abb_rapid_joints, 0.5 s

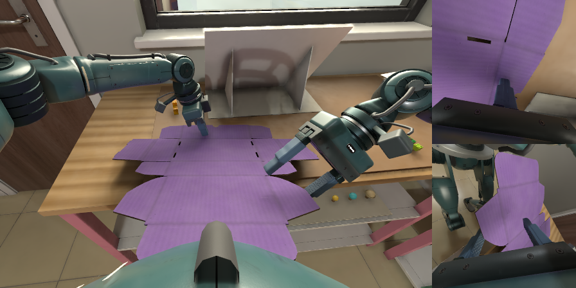R joints 103 69 -104 126 -42 61 -129, 296 -125 142, -29 70 -65, 25 71 66, 80. L joints 93 17 -106 67 109 -66 -42, 560 38 26, 1 -26 -97, 100 5 -1, 0. Torso joints 261. Base. Head 0 46. Camera 109 0 430, 70 0 -72, 0 -100 0
T_ROB_R: MoveAbsJ [102.7,68.8,-104.2,126.4,-42.0,61.2,-129.1], vmax, fine, tool0;
T_ROB_R: g_MoveTo 79.6;
T_ROB_L: MoveAbsJ [93.3,16.7,-105.9,67.1,109.3,-66.4,-41.6], vmax, fine, tool0;
T_ROB_L: g_MoveTo 0.0;
Set_torso [261.0];
Set_base [0.0,0.0,0.0];
Set_head [0.1,45.7];

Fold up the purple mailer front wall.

T_ROB_R: MoveAbsJ [101.3,78.3,-105.8,124.0,-43.3,68.3,-139.2], vmax, fine, tool0;
T_ROB_L: MoveAbsJ [92.4,16.3,-106.3,66.4,109.0,-65.8,-42.0], vmax, fine, tool0;
T_ROB_L: g_MoveTo 0.3;
Set_base [-0.2,-0.2,0.0];
Set_head [0.3,45.6];
